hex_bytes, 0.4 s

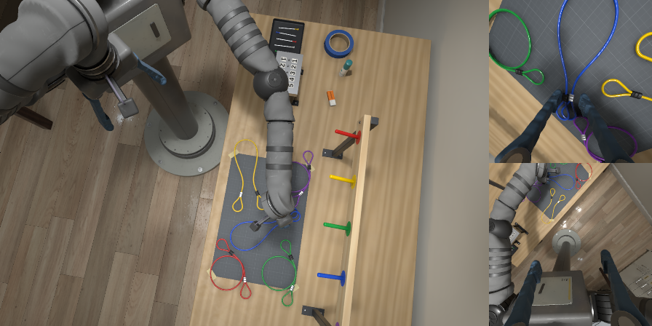R -227 622 250, 0 100 0, -72 0 -69, 124. L 124 1179 30, 13 98 -16, -42 20 89, 37. Camera 1208, 0 98 19, 100 0 0

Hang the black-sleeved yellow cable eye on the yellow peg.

8D38819B883F7EA90E16B80781E6E77EF8097A9B43
